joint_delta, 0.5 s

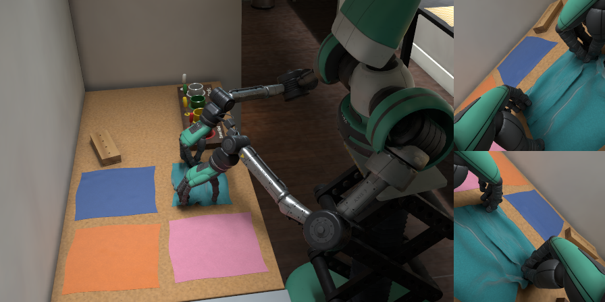R joints 31 46 -29 113 38 -71 23, 525 -205 821, 0 0 -100, 97 25 0, 0, tips 13 46 124, 21 51 126, 4 50 125, -12 47 122, -27 49 109. L joints 49 14 -55 99 15 -83 44, 524 -34 819, 0 1 -100, -97 23 0, 64, tips 15 -8 124, 21 -86 125, 4 -86 126, -13 -87 122, -27 -89 109. Torso joints 221. Base. Camera 603 1130 1763, -11 -82 -56, -99 14 -1

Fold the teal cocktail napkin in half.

R498499499497498504499570t499449502i500549500m497546502r499552502l497549497 L498500499497498504500532t500519498i500481499m500480499r500484500l499484493
